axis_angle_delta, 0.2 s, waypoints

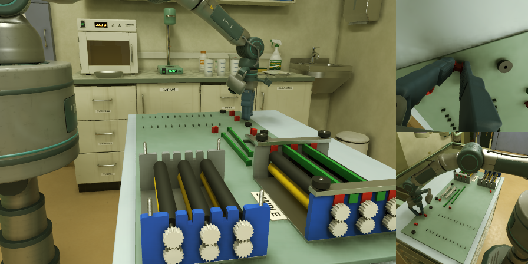R 755 151 28, 1 1 -100, -60 -80 -1, 16. Base. Camera 296 -905 296, 24 93 -28, 97 -25 1

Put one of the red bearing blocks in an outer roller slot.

position: 0.0 0.0 6.8; rotation: -0.08 0.03 -1.00 5.7; gripper: 0.9
base: 0.1 -0.1 0.0
